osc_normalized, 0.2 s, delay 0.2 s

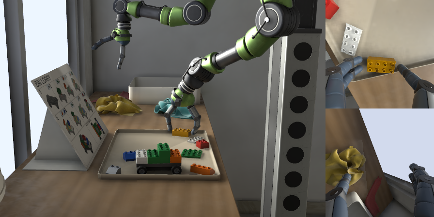R 623 -369 253, 58 -5 -81, 78 -25 57, 126, tips 0 -75 146, 12 74 147, -12 74 147. L 286 56 31, 0 0 -100, 94 -34 0, 78, tips 0 48 146, 12 -47 147, -12 -46 147. Base. Camera 327 1616 453, 2 -98 -22, -100 -2 1

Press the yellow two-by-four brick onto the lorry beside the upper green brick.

[0.000, 0.000, 0.000, 0.000, 0.000, 0.000, -1.00, 0.000, 0.000, 0.000, 0.000, 0.000, 0.000, 0.000, 0.000, 0.000, 0.000, 0.000, 0.000, 0.000, 0.000, 0.000, -0.16, 0.000, -0.027, 0.000, 0.000, 0.027, 0.000, 0.000, 0.027, 0.000, 0.000, 0.000, 0.000]
